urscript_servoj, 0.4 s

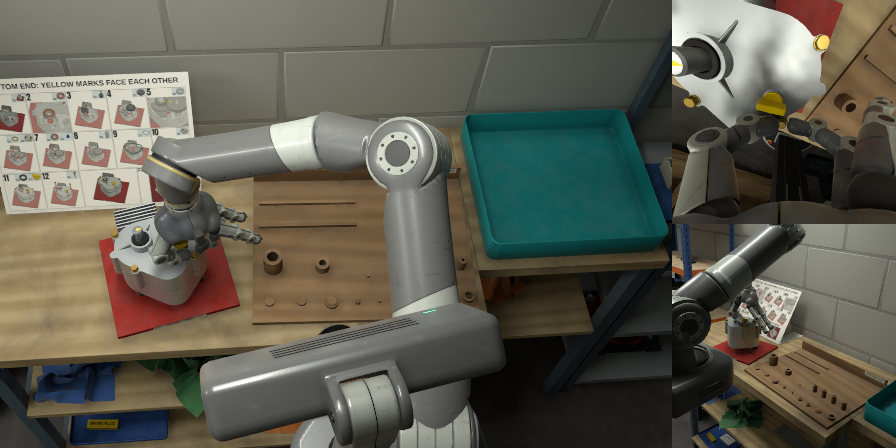R joints 13 57 65 97 -79 77 120, 555 291 162, 0 0 -100, 31 -95 0, 9, tips 0 -18 158, 30 114 166, 0 14 159, -30 116 164. Torso joints 865. Base. Camera -229 240 1441, 52 -15 -84, -21 -98 4
servoj([0.2190, 0.9965, 1.1267, 1.6950, -1.3726, 1.3392, 2.0903])
rq_move(240)
set_thumb([0.000, -0.018, 0.158])
set_index([0.030, 0.114, 0.166])
set_middle([0.000, 0.014, 0.159])
set_ring([-0.030, 0.116, 0.164])
set_torso([0.865])
set_base([0.000, 0.000, 0.0000])

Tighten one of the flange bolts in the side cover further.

servoj([0.2216, 0.9907, 1.1343, 1.6972, -1.3673, 1.3424, 2.0888])
rq_move(238)
set_thumb([0.000, -0.018, 0.157])
set_index([0.030, 0.122, 0.159])
set_middle([0.000, 0.015, 0.160])
set_ring([-0.030, 0.122, 0.159])
set_base([0.000, 0.000, 0.0003])
